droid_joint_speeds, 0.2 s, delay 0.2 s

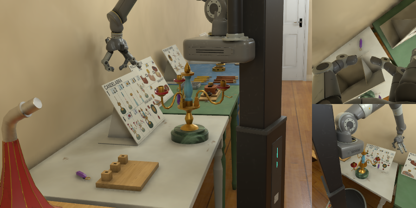R joints 10 52 1 79 -17 45 92, 750 -118 1067, 17 -7 -98, -32 -95 1, 32, tips 0 -29 158, 30 125 157, 0 26 160, -30 125 157. Torso joints 975. Base. Camera -650 1434 1374, 58 -78 -24, -81 -58 -5

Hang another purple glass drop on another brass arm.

[0.04, 0.26, 0.09, -0.10, -0.10, -0.15, 0.16, 0.79, 0.000, 0.000, 0.000, 0.000, 0.000, 0.000, 0.000, 0.000, 0.000, 0.000, 0.000, 0.000, -0.002, 0.000, 0.000, 0.00]
